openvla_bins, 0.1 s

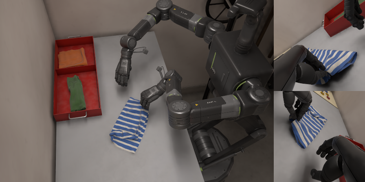R -60 -58 1509, -1 66 75, -24 73 -64, 40, tips 15 19 124, 21 74 125, 4 74 125, -13 75 122, -28 77 109. L 38 71 1433, -26 68 69, 87 -15 47, 0, tips 15 -39 125, 21 -52 126, 5 -44 124, -13 -47 122, -28 -48 109. Base. Camera 1234, 0 -62 -79

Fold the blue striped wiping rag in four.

128 128 128 128 128 128 106 128 128 128 128 128 128 128 128 128 128 128 128 128 128 128 128 127 127 126 128 135 0 128 128 128 128 128 128 128 128 128 128 128 128 128 128 128 128 128 128
